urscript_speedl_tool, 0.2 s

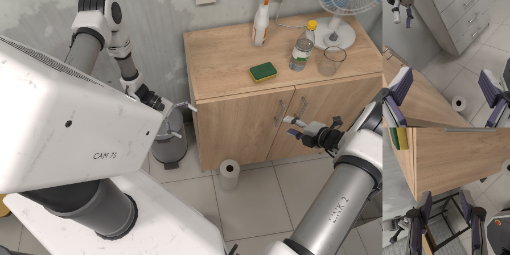R 296 848 494, -51 55 66, 35 83 -43, 45. L -64 837 509, 84 36 -41, -54 43 -72, 96. Camera 1664, -6 86 51, 100 7 0

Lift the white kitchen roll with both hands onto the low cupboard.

speedl(in_tool([-0.027, 0.083, 0.056, 0.39, 0.15, 0.11]), a=5) # right
rq_move(135) # right
speedl(in_tool([-0.060, 0.054, 0.089, 0.53, 0.12, -0.45]), a=5) # left
rq_move(0) # left
